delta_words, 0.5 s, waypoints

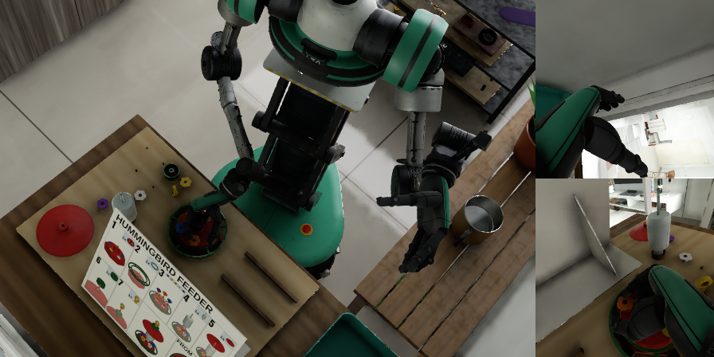R -21 1543 582, -7 67 -73, -99 5 14, 21, tips 15 22 124, 15 72 126, 6 44 74, -10 39 64, -21 38 58. L 313 955 378, -87 -10 -48, -43 -31 85, 96, tips 15 12 123, 21 -106 124, 4 -106 125, -13 -107 122, -28 -104 102. Base. Camera 1628, 9 89 44, 100 -10 0

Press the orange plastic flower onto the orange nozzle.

R right 7 down 17 near 5 tipnear 1 ccw 1 tipright 1 close 1t500500500i500500500m500500501r500501501l500500500 L right 0
